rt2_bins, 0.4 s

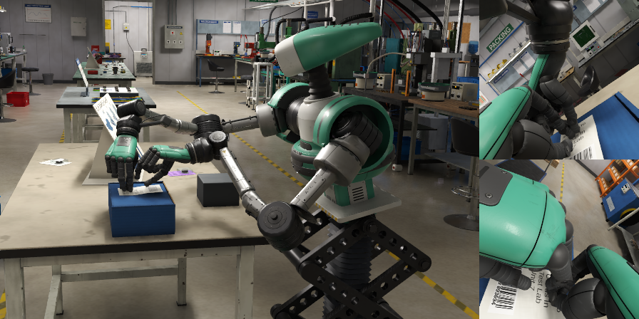R 620 -16 93, 1 2 -100, 30 95 3, 0, tips 15 42 124, 23 50 125, 6 49 125, -10 43 56, -22 41 51. L 578 -16 114, 62 3 -78, -78 -1 -62, 7, tips 15 -31 125, 15 -62 125, 7 -44 74, -10 -40 66, -22 -39 60. Base. Camera 713 1537 494, -24 -95 -20, -97 24 3

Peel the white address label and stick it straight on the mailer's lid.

0 128 128 129 128 128 128 254 128 128 128 128 128 128 128 128 128 128 128 128 128 128 128 129 128 123 128 128 128 236 128 128 128 128 128 128 128 128 128 128 128 128 128 128 128 128 128 128
